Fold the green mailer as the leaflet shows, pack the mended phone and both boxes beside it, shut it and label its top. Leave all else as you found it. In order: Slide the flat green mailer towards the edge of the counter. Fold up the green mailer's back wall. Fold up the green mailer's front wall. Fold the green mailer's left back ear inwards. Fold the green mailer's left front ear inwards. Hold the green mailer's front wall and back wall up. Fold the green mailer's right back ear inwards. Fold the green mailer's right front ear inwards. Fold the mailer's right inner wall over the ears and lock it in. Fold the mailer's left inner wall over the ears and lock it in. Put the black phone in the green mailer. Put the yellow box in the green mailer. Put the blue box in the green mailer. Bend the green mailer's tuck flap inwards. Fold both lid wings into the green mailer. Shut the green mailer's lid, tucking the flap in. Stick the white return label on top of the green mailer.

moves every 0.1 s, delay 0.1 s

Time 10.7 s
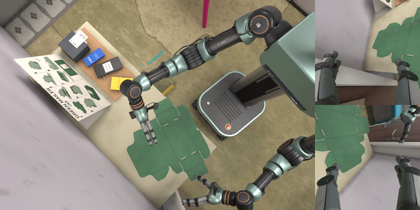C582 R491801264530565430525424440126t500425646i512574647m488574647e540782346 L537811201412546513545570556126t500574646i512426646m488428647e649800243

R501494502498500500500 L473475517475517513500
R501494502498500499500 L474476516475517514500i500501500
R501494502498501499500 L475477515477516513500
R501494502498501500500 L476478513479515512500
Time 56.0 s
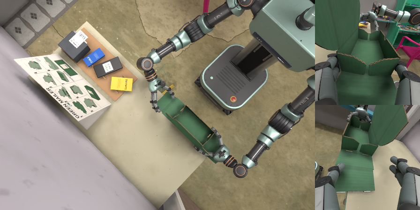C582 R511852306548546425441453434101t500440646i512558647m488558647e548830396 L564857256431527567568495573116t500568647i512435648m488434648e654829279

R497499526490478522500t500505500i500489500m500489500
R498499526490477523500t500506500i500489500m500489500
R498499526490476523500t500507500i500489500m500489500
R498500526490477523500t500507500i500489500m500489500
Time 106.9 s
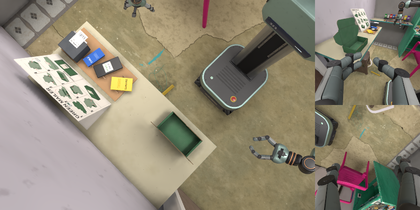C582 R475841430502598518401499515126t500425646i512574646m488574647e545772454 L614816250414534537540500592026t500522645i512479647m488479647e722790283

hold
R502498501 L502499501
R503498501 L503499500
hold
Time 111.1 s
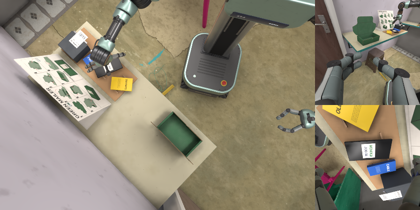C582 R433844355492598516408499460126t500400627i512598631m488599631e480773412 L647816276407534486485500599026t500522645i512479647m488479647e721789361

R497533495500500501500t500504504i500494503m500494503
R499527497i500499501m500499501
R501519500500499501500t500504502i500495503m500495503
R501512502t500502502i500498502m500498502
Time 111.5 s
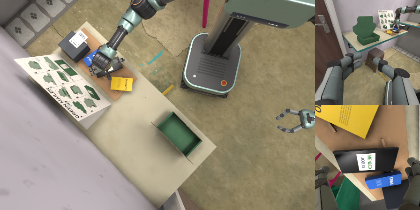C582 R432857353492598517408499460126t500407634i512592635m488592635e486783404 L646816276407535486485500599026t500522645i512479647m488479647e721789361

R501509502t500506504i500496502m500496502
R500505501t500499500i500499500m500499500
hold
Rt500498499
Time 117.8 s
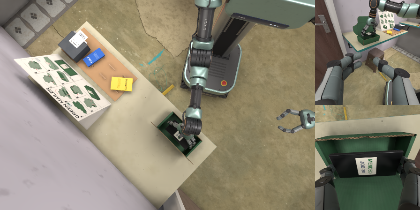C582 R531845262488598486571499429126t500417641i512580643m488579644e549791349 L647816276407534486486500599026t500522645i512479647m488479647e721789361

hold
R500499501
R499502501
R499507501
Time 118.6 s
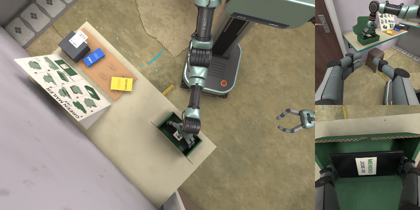C582 R530851262488598486571499429126t500417641i512580643m488579644e549792349 L647816276407534486485500599026t500522645i512479647m488479647e721789361

R499520501
R500514501
R500507501
R499505502
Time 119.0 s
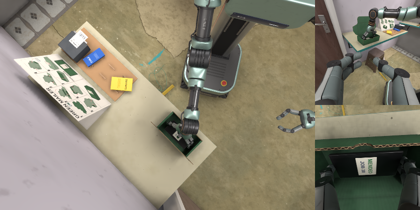C582 R530860262488598486571499429126t500417641i512580643m488579644e548791349 L647816276407534486485500599026t500522645i512479647m488479647e721789361

R499502502
hold
hold
hold
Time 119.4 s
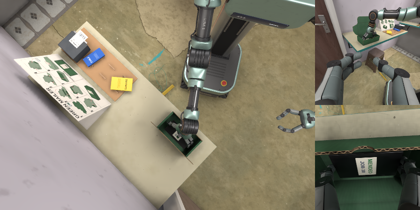C582 R530862262488598486571499429126t500417641i512580643m488579644e547791348 L647816276407534487486500599026t500522645i512479647m488479647e721789361

R499499501t500513505i500490504m500491503
Rt500504502i500497501m500497501
R499498501t500499500i500501500m500501500
Rt500498499i500502499m500502499
Rt500497498i500503498m500503498
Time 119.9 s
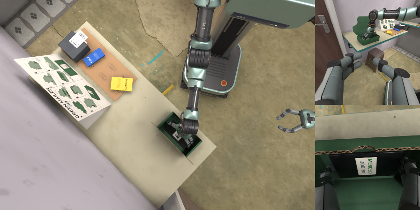C582 R530862262488598486571498429126t500415640i512581642m488581643e547790348 L647816276407534486486500599026t500522645i512479647m488479647e721789361

Rt500497498i500503498m500503498
R500499502t500498498i500502499m500503498
Ri500502499m500503498
hold
Rt500501500i500501499
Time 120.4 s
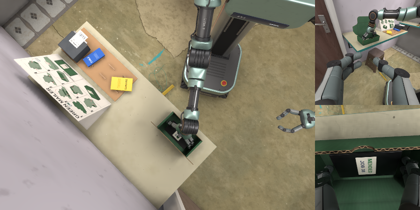C582 R530862262488598486571499429126t500413638i512584640m488584640e547790348 L647816276407534486486500599026t500522645i512479647m488479647e721789361

Ri500501499
hold
R499497502
R499490502
R499482501
R500475501
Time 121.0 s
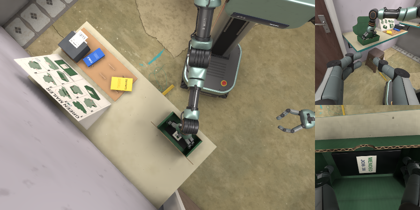C582 R530860262488598486571499429126t500414638i512585640m488585640e548791349 L647816276407534486486500599026t500522645i512479647m488479647e721789361

R500473502
R500473502
R498475503
R490480514
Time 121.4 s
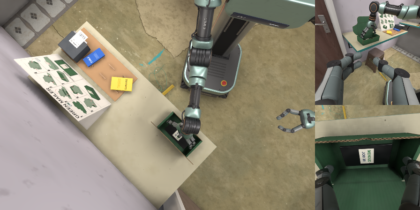C582 R530848262488598486571498429126t500414638i512585640m488585640e549792350 L647816276407534487486500599026t500522645i512479647m488479647e721789361

R480486527501501500500
R471491538501502500500
R466492543500504499500
R465496545500507499500
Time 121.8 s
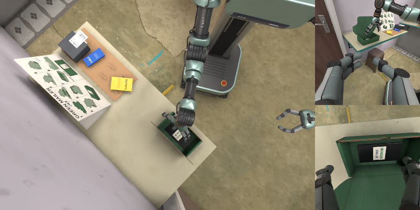C582 R522843274488598487569499428126t500414638i512585640m488585640e546798357 L647816276407534487486500599026t500522645i512479647m488479647e721789361

R466498543501511500500
R467500542501514500500
R466500542500516500500
R466500540500517500500
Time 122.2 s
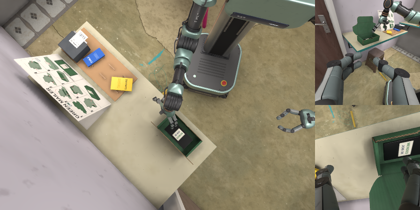C582 R507843291486598489557498418126t500414638i512585640m488585640e536805371 L647816276407534487486500599026t500522645i512479647m488479647e721789361

R466499536500519500500
R467499530500522500500
R468500525500526499500
R470501521500531499500
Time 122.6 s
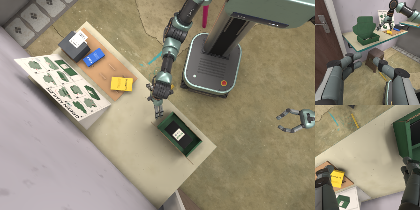C582 R493843305484598493530498405126t500414638i512585640m488585640e523806383 L647816276407534486486500599026t500522645i512479647m488479647e721789361

R470502520500535499500
R469501520500538499500
R469501520499540499500
R469501520499544499500
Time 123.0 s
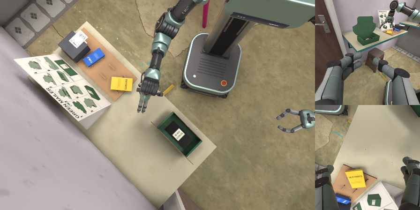C582 R480844313484599501479498402126t500414638i512585640m488585640e512802388 L647816276407534486486500599026t500522645i512479647m488479647e721789361

R470501519499545499500
R471501518499546499500
R472501517499545499500
R474501516499542499500
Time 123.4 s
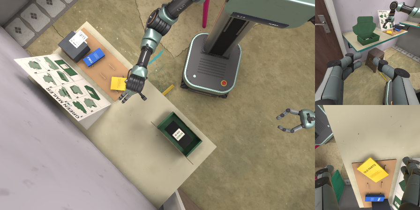C582 R467845322490599510419498442126t500414638i512585640m488585640e500795390 L647816276407534486486500599026t500522645i512479647m488479647e721789361

R475501516499540499500
R478501515499536500500
R480500513499530500500
R484500511499524500500
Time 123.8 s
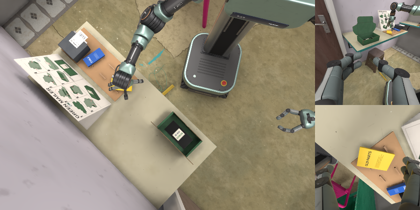C582 R458845327496599512401498485126t500414638i512585640m488585640e495791392 L647816276407534486486500599026t500522645i512479647m488479647e721789361

R486500510499519500500
R492500506500511500500
hold
hold
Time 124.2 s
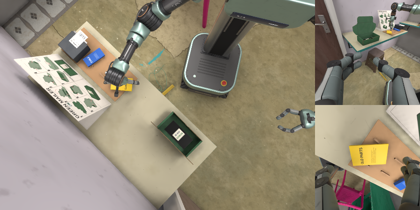C582 R453846330500599512400499508126t500414638i512585640m488585640e492788393 L647816276407534486486500599026t500522645i512479647m488479647e721789361

hold
hold
R499505501t500501502i500497503m500496503
R498512501t500509506i500489507m500488507
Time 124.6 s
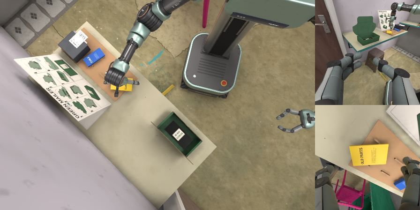C582 R453846330499599512400498508126t500414638i512585640m488585640e492788393 L647816276407534486486500599026t500522645i512479647m488479647e721789361

R497516501t500511507i500488507
R497518500t500503502i500497502m500498501
R498517500t500507503i500495502m500496502
R500514500t500502501i500497501
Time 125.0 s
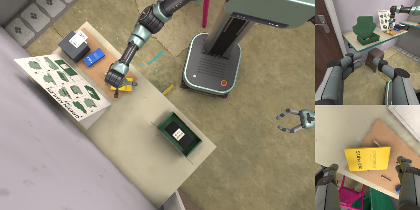C582 R452853330500599512400499508126t500421644i512577645m488576645e494789390 L647816276407534486485500599026t500522645i512479647m488479647e721789361

R500512501t500503501
R500510502t500502501i500497501
Rt500509504i500492503m500493503
R501501501t500503502i500498501m500498501
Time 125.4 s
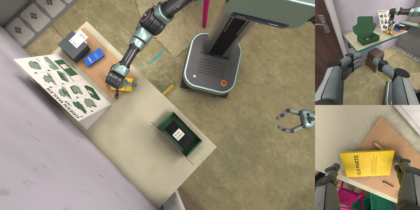C582 R452858330499599512400498508126t500425645i512573647m488573647e495790389 L647816276407534486485500599026t500522645i512479647m488479647e721789361

R501500501500501500500t500499499i500502499m500501499
hold
hold
Rt500503500i500497500m500497500
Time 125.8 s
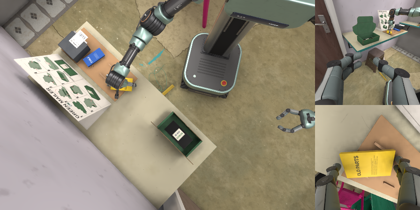C582 R452859330500599512400498509126t500427646i512572647m488572647e495791389 L647816276407534486486500599026t500522645i512479647m488479647e721789361

Rt500505500i500495500m500495500
Rt500505500i500495500
Rt500504500i500496500m500496500
Rt500503500i500496500m500496500
Rt500503500i500496500m500496500
Rt500503500i500496500m500496500
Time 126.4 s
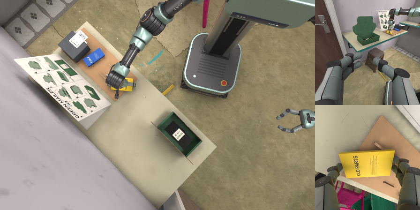C582 R452859330500599512400499509114t500433646i512565647m488565647e495791389 L647816276407534486486500599026t500522645i512479647m488479647e721789361

Rt500499500i500501500m500501500
Rt500503502i500498501m500498501
Rt500507502i500495501m500495501
Rt500509502i500492501m500493501
Ri500493501m500493501
Rt500509501i500493501m500493501
Ri500493501m500493501
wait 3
R500493501
R500487501
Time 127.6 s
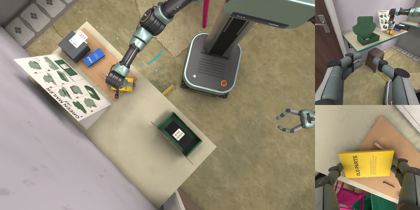C582 R452859330500599512400499509110t500435646i512562647m488563647e495790389 L647816276407534486486500599026t500522645i512479647m488479647e721789361

R500483501
R502483500500499500500
R506485497500493500500
R512489494500485500500
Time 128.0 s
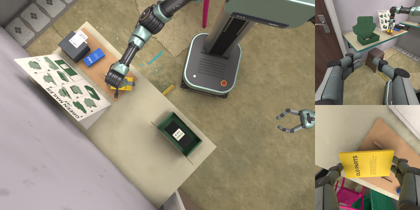C582 R452853329499599512400498508110t500435646i512562647m488563647e494790390 L647816276407534486486500599026t500522645i512479647m488479647e721789361

R517491491500478500500
R520491490500473501500
R523491489501467501500
R526492488501463501500
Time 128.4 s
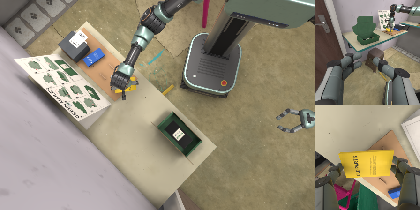C582 R459849325494599511404497473110t500435646i512562647m488563647e497793391 L647816276407534486486500599026t500522645i512479647m488479647e721789361

R527491486501460501500
R529492485501457501500
R530492484501454501500
R531493484501454501500
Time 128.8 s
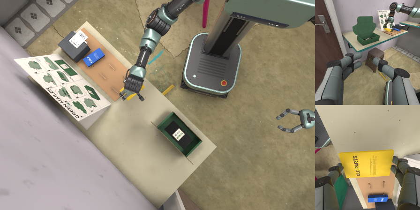C582 R469846320487599508429497429110t500435646i512562647m488563647e503797390 L647816276407534486486500599026t500522645i512479647m488479647e721789361

R532493483501455501500
R533494483501457500500
R532494482501460500500
R531495481501463501500
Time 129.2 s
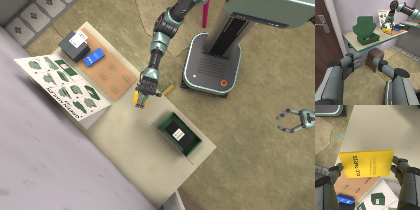C582 R482844312483599500487498401110t500435646i512562647m488563647e512802388 L647816276407534486486500599026t500522645i512479647m488479647e721789361

R531495480500467501500
R531496480500471501500
R532497475500476500500
R533498469500479500500
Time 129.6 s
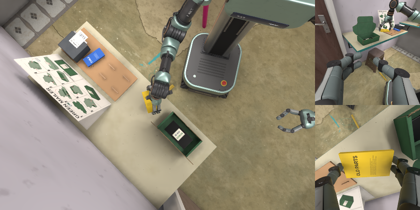C582 R497842303484598492538499408110t500435646i512562647m488563647e526806380 L647816276407534486485500599026t500522645i512479647m488479647e721789361

R534499463500481500500
R533499461500483500500
R533498460500485500500
R532499460499488500500
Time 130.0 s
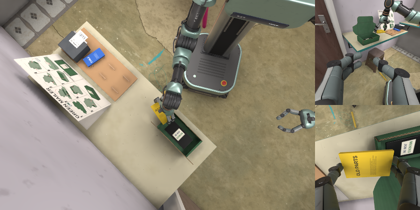C582 R510842289487599489559499420110t500435646i512562647m488563647e536805370 L647816276407534486485500599026t500522645i512479647m488479647e721789361

R533501458500491499500
R532502459501495498500
R529503462502497497500
R525503468502498497500
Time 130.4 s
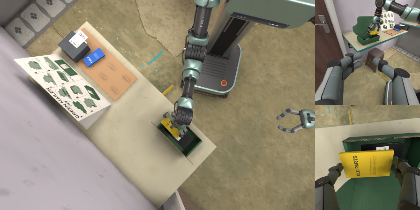C582 R523843271489599488570499428110t500435646i512562647m488563647e545797355 L647816276407534486485500599026t500522645i512479647m488479647e721789361

R514501482
R504500496500500499500
R499499502
hold
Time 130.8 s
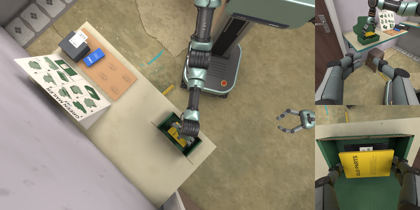C582 R531844262492599491571499429110t500435646i512562647m488563647e547789347 L647816276407534486485500599026t500522645i512479647m488479647e721789361

hold
hold
R499500501
R498500501
